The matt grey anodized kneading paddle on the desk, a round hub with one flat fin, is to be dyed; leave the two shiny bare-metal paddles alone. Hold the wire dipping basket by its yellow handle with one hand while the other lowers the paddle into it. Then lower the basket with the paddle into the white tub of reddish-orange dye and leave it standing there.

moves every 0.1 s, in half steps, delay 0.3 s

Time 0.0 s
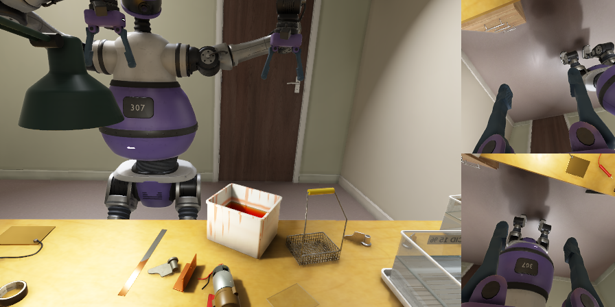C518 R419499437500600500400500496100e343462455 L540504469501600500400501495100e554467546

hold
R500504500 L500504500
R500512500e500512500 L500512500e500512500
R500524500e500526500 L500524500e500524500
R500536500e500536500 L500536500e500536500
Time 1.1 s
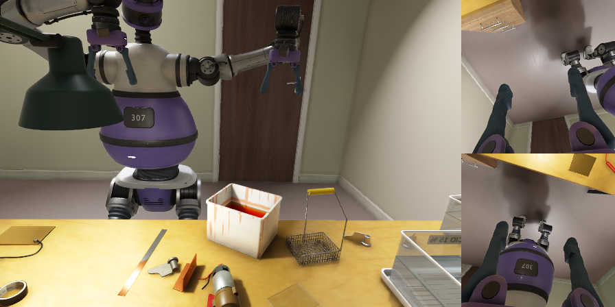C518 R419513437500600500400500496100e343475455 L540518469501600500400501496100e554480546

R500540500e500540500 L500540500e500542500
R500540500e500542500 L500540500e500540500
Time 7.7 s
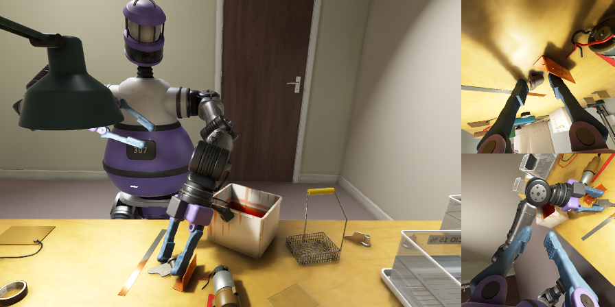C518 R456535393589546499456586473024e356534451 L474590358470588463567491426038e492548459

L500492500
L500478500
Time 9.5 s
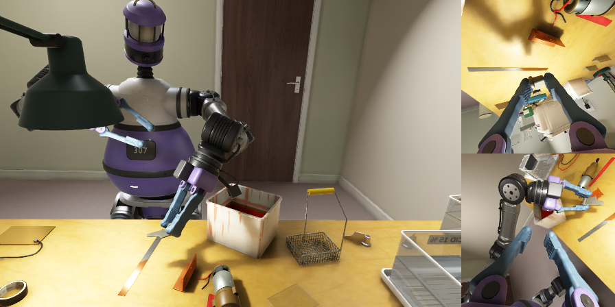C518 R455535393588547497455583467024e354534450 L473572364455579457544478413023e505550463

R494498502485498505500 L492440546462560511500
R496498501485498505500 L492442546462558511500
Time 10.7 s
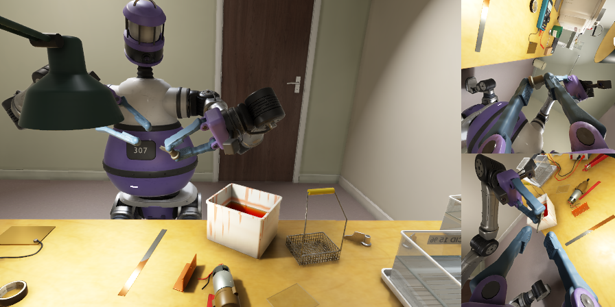C518 R453534394586550488452571449024e348533450 L469541389411544492467423446023e512550466

R514508498500500500494
R530518495
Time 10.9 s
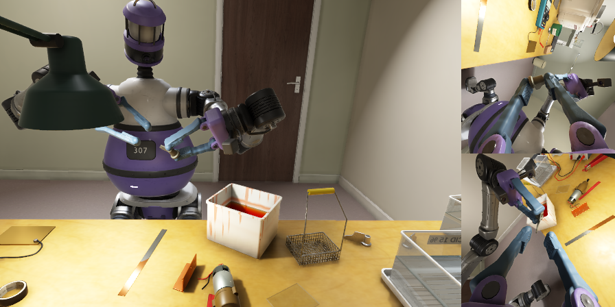C518 R453534394586550488452571449024e348533450 L469541389410544492467423446023e511550466

R537524497
R534522497
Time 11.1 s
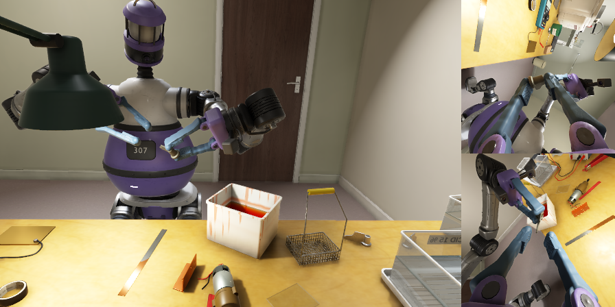C518 R454535394586550488452571449024e349533450 L469541389410544492467423446023e511550466

R530518495499500498500
R527516495
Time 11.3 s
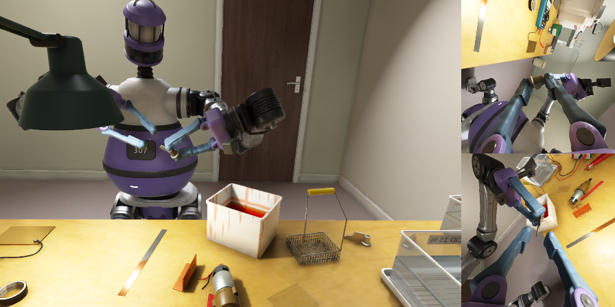C518 R458537394586550488452571449018e353534450 L469541389410544492467423446023e511550466

R523514496
R519512497500500500482
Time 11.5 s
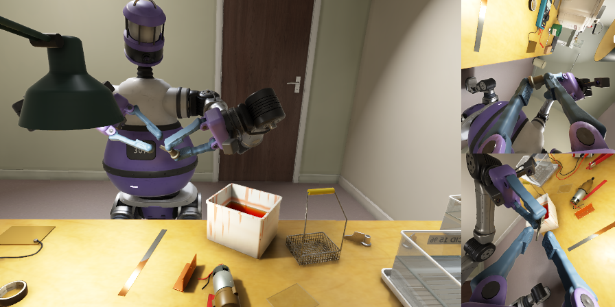C518 R462539393586550488452571448018e357535451 L469541389411544492467423446023e511550466

R513508500
hold
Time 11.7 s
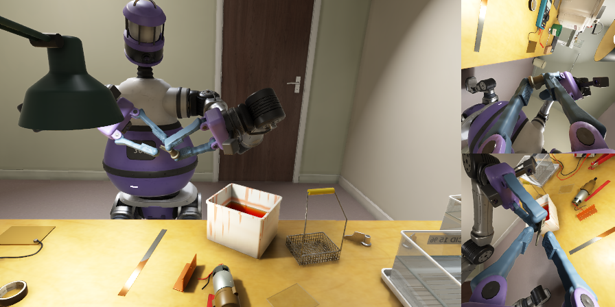C518 R464541393586549488452571448018e360535451 L469541389411544492467423446023e511550466

hold
L500500500500500500513
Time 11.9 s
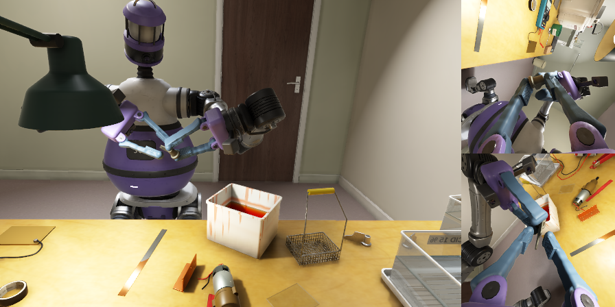C518 R466542393586549489452571448014e361535451 L469541389411544492467423446023e511550466

hold
hold
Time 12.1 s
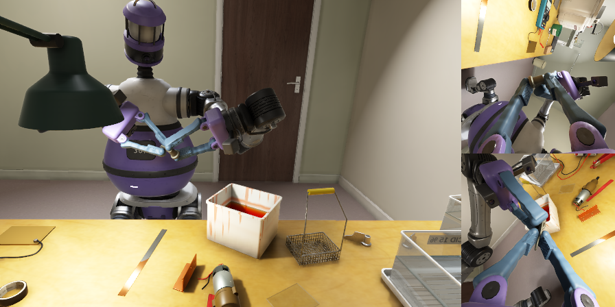C518 R466542392586549488452571448002e361535451 L469541389411544492467423446023e511550466

hold
L503498500
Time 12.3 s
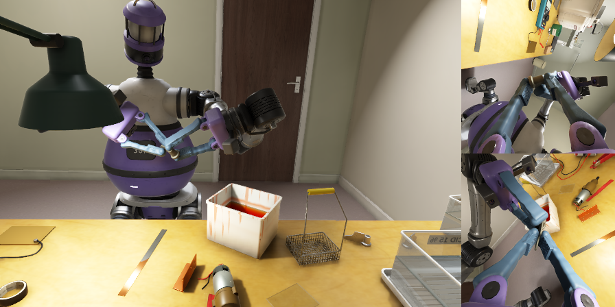C518 R466542393586549488452571448002e361535451 L469541389411544492467423446032e512550466

L517490501
L539482503500498500500
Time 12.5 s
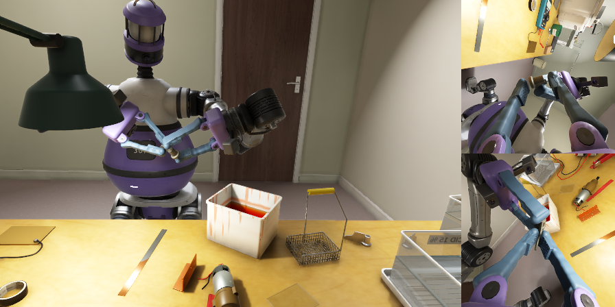C518 R466542393586549488452571448002e361535451 L469541389411544492467423446036e511550466

L568476503502492496500
L592476503503482492500
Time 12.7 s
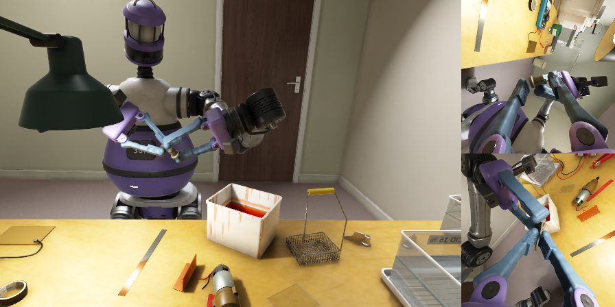C518 R466542393586549488452571448002e361535451 L471540389411544492467423446036e512549466

L613486501507464486500e564486538
L626500497510448481500
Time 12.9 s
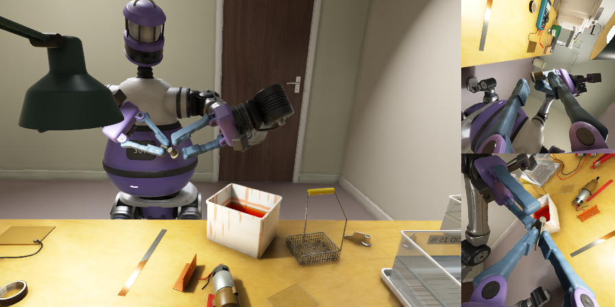C518 R466542393586549488452571448002e361535451 L475538389411544491467423445036e513548466

L629506498513442478500
L628506496512442477500
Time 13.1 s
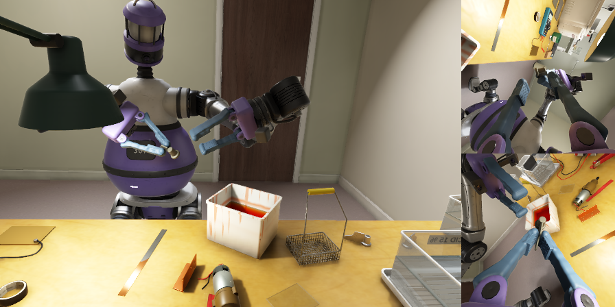C518 R466542392586549488452571448002e361535451 L487536390414548483470425441036e517545468

L628504496510442478500
L632504498510442478500
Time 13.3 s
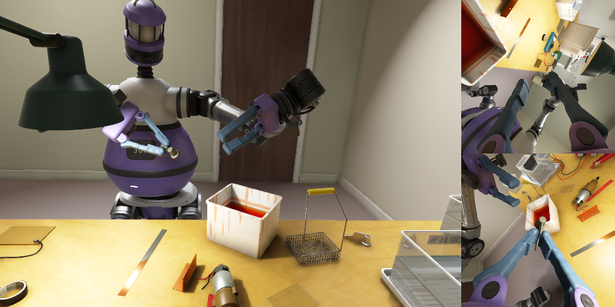C518 R466542393586549488452571448002e361535451 L505536389426558465480431430036e529544476

L632504498512442477500
L626506497512444477500
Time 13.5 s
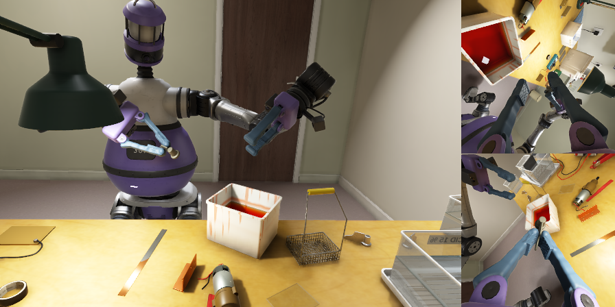C518 R466542392586549488452571448002e361535451 L515537389437563455488435425036e531544479

L604518490510452481500
L579532482507462486500
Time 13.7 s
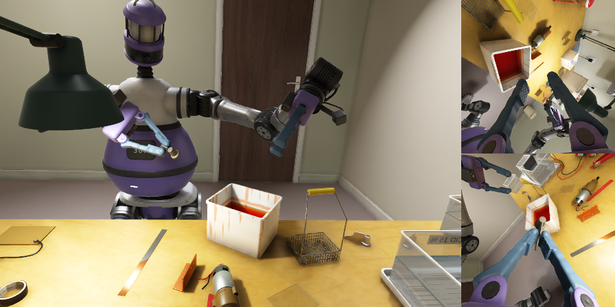C518 R466542393586549488452571448002e361535451 L530537389454570446500439421036e536542483

L540536479503478492500
L510532481
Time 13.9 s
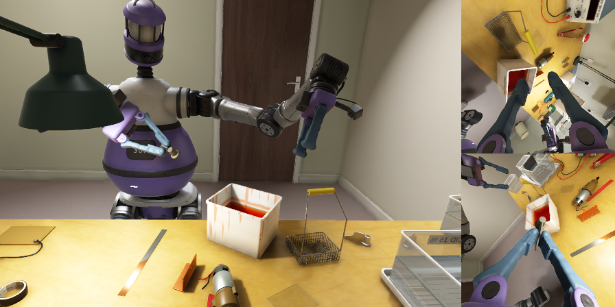C518 R466542393586549488452571448002e361535451 L546539388475576441514442420036e539539485

L498520488
hold
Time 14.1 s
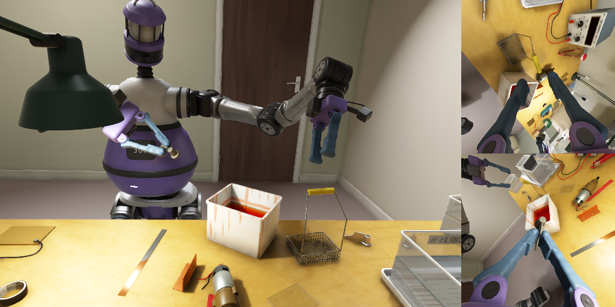C518 R466542393586549488452571448002e361535451 L552543386483578440519443420036e538539485

L499500498
hold
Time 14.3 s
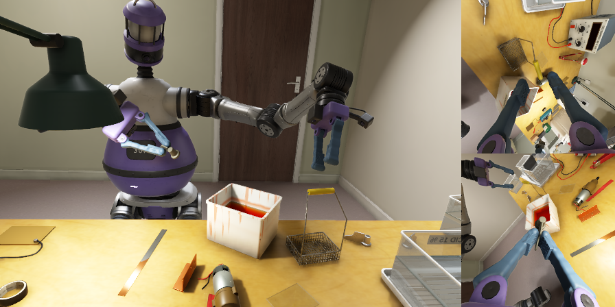C518 R466542393586549488452571448002e361535451 L552545385483578440520443420036e538540485

hold
L497516487
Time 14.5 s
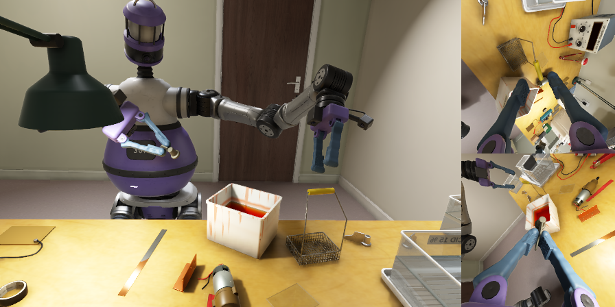C518 R466542393586549488452571448002e361535451 L551545385483578440519443420036e538540485

L492532475
L491542468
